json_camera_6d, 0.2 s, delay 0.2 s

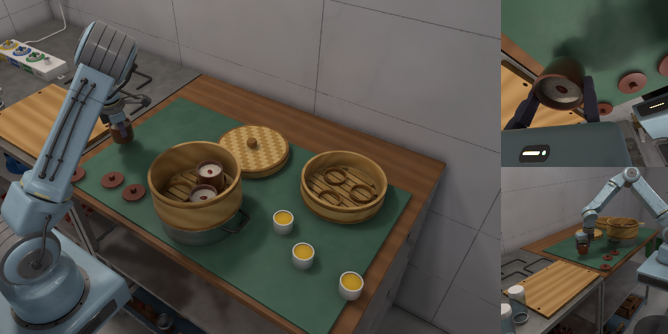R -371 -102 1263, 11 70 71, 47 59 -65, 65. Camera 865, -3 -73 -68
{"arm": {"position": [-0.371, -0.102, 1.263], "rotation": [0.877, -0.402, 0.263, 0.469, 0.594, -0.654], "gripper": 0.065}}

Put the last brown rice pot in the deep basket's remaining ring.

{"arm": {"position": [-0.327, -0.103, 1.173], "rotation": [0.918, -0.340, 0.205, 0.383, 0.623, -0.682], "gripper": 0.055}}
